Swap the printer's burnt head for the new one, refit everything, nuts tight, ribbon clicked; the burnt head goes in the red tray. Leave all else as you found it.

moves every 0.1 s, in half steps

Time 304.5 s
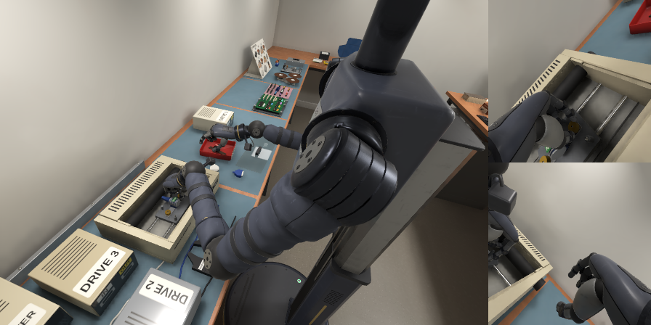C540 R477649449444582511417444498032t515515624i515579625m506543574r490541566l479539559e602629433 L454678403500600500581500441002t505466625i524444625m507455570r490459563l479459556e503627313

Lt496497500i503502500
Lt495500500i504499500
Lt495502500i505498500
Lt499504500i502496500
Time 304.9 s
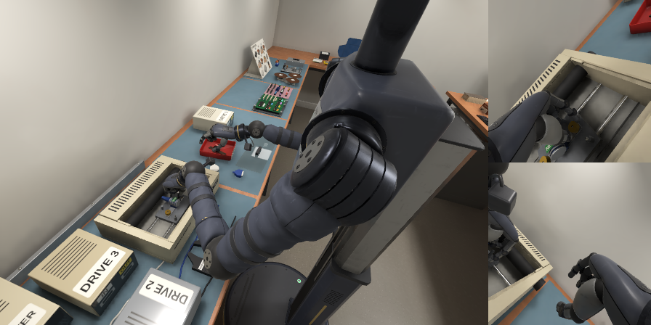C540 R477649449444582511417444498032t515514624i515579625m506543574r490541566l479539559e602629433 L454679403500600500581500441002t499466625i529443626m507455570r490459563l479459556e503627313

Lt505507500i495493500
Lt512508500i489492500
Lt515506500i487494500
Lt511501499i491500499
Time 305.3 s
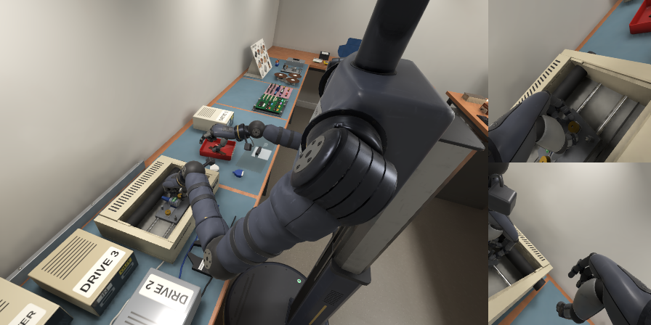C540 R477649449444582511417444498032t515515624i515579625m506543574r490541566l479539559e602629433 L454679403500600500581500441014t513474625i518435626m507455570r490459563l479459556e503627313

Lt506492498i497508498
Lt502484496i501516496
Lt501482496i502517496
Lt497484496i502516495
